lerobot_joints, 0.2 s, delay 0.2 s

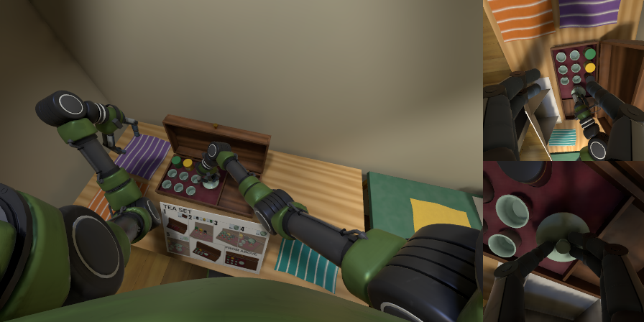R joints -38 29 51 41 -73 94, 487 180 85, 0 0 -100, 39 -92 0, 20, tips 0 -22 146, 12 15 146, -12 15 146. L joints 36 21 118 37 -112 142, 489 440 387, 0 0 -100, 90 -43 0, 63, tips 0 41 146, 12 -39 147, -12 -39 147. Torso joints 775. Base. Head 3 60. Camera 100 6 963, 49 2 -87, 5 -100 0
{"right_j1.pos": -37.8, "right_j2.pos": 29.2, "right_j3.pos": 50.5, "right_j4.pos": 40.5, "right_j5.pos": -72.6, "right_j6.pos": 94.3, "right_grip.pos": 16, "right_thumb_x.pos": 0.0, "right_thumb_y.pos": -22.2, "right_thumb_z.pos": 145.6, "right_index_x.pos": 11.5, "right_index_y.pos": 14.7, "right_index_z.pos": 145.8, "right_middle_x.pos": -11.5, "right_middle_y.pos": 14.9, "right_middle_z.pos": 145.7, "left_j1.pos": 35.7, "left_j2.pos": 20.7, "left_j3.pos": 118.3, "left_j4.pos": 37.0, "left_j5.pos": -111.8, "left_j6.pos": 141.5, "left_grip.pos": 50, "left_thumb_x.pos": 0.0, "left_thumb_y.pos": 40.6, "left_thumb_z.pos": 145.5, "left_index_x.pos": 11.5, "left_index_y.pos": -39.4, "left_index_z.pos": 146.8, "left_middle_x.pos": -11.5, "left_middle_y.pos": -39.4, "left_middle_z.pos": 146.9, "t1.pos": 774.8, "forward.pos": 0.0, "left.pos": 0.0, "turn_left.pos": 0.0, "pan.pos": 2.9, "tilt.pos": 60.2}

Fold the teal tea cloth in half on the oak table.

{"right_j1.pos": -37.8, "right_j2.pos": 29.1, "right_j3.pos": 50.7, "right_j4.pos": 40.6, "right_j5.pos": -72.6, "right_j6.pos": 94.4, "right_grip.pos": 27, "right_thumb_x.pos": 0.0, "right_thumb_y.pos": -26.0, "right_thumb_z.pos": 145.4, "right_index_x.pos": 11.5, "right_index_y.pos": 25.2, "right_index_z.pos": 146.7, "right_middle_x.pos": -11.5, "right_middle_y.pos": 25.4, "right_middle_z.pos": 146.7, "left_j1.pos": 35.7, "left_j2.pos": 20.6, "left_j3.pos": 118.3, "left_j4.pos": 37.0, "left_j5.pos": -111.8, "left_j6.pos": 141.5, "left_grip.pos": 50, "left_thumb_x.pos": 0.0, "left_thumb_y.pos": 40.9, "left_thumb_z.pos": 145.5, "left_index_x.pos": 11.5, "left_index_y.pos": -39.2, "left_index_z.pos": 146.8, "left_middle_x.pos": -11.5, "left_middle_y.pos": -39.8, "left_middle_z.pos": 146.9, "t1.pos": 774.8, "forward.pos": 0.0, "left.pos": -0.2, "turn_left.pos": 0.0, "pan.pos": 3.0, "tilt.pos": 60.2}
